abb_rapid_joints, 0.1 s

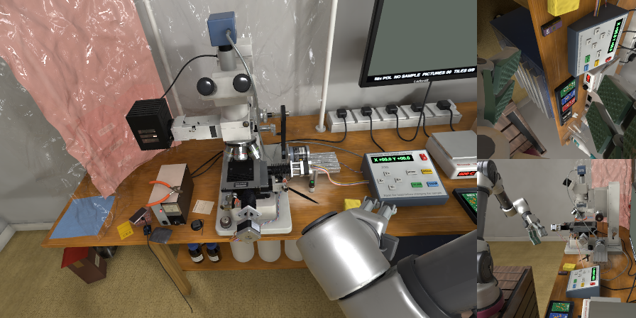R joints -94 35 105 -30 80 54, 408 378 185, 54 -50 -68, 61 -32 72, 78. Camera 110 580 663, 74 10 -67, 3 -99 -12
MoveAbsJ [-94.4,35.2,104.8,-30.5,80.0,53.5], vmax, fine, tool0;
g_MoveTo 77.7;

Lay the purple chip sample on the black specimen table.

MoveAbsJ [-94.8,39.2,108.3,-37.2,80.8,45.4], vmax, fine, tool0;
g_MoveTo 68.1;
